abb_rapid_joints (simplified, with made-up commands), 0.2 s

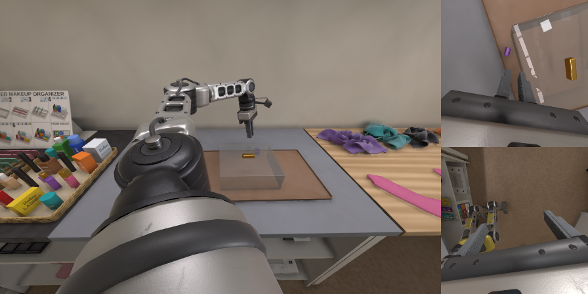R joints 17 137 2 96 138 -104 6, 281 -412 1223, 0 0 -100, 0 -100 0, 110. L joints 96 85 -99 65 104 -83 -68, 391 599 923, 15 -17 -97, -73 -68 1, 15. Torso joints 383. Base. Head 71 36. Camera 68 83 1273, 26 77 -58, 95 -32 0
T_ROB_R: MoveAbsJ [17.4,136.5,1.6,96.4,138.2,-103.7,5.7], v10, fine, tool0;
T_ROB_R: g_MoveTo 110.0;
T_ROB_L: MoveAbsJ [95.5,84.7,-98.6,64.8,103.9,-83.0,-67.8], v10, fine, tool0;
T_ROB_L: g_MoveTo 14.9;
Set_torso [383.1];
Set_base [0.0,0.0,0.0];
Set_head [71.2,35.6];

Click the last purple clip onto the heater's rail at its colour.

T_ROB_R: MoveAbsJ [17.9,136.0,1.0,97.6,137.8,-103.0,6.1], v30, fine, tool0;
T_ROB_L: MoveAbsJ [91.7,78.0,-99.9,56.9,108.8,-79.1,-73.4], v200, fine, tool0;
Set_torso [389.1];
Set_base [0.1,0.0,0.0];
